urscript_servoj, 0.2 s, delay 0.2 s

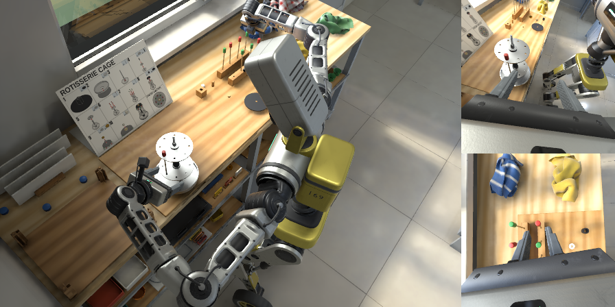R joints 120 74 -122 72 -111 90 -89, 416 -650 222, -4 -49 -87, -100 9 0, 30. L joints 129 81 -119 108 151 -79 107, 352 237 312, -10 -81 -57, -99 13 0, 80. Torso joints 407. Base. Camera -8 722 1276, 19 -55 -81, -91 -42 7
servoj([2.0992, 1.2936, -2.1305, 1.2526, -1.9432, 1.5738, -1.5616]) # right
rq_move(185) # right
servoj([2.2465, 1.4069, -2.0786, 1.8777, 2.6295, -1.3780, 1.8614]) # left
rq_move(70) # left
set_torso([0.407])
set_base([0.000, 0.000, 0.0000])

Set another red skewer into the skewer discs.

servoj([2.0266, 1.2936, -2.1405, 1.2001, -1.9319, 1.4826, -1.5722]) # right
set_base([0.000, 0.000, 0.0004])
